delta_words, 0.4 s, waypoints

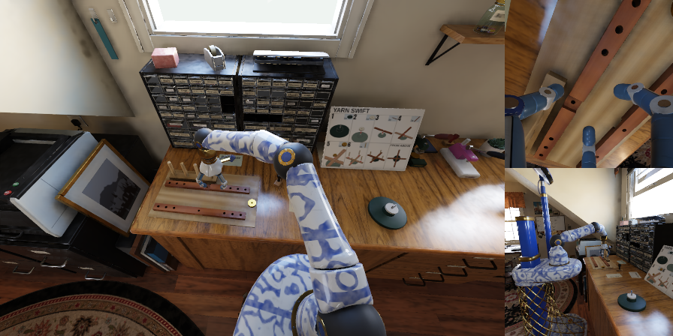R -165 704 494, -2 100 0, -10 0 -99, 70, tips 0 -43 146, 37 22 146, -37 22 146. Base. Camera 784, 0 78 63, 100 0 0

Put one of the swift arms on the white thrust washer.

R right 6 down 58 away 4 cw 1 close 1t500500500i500500500m500500501 B500500500
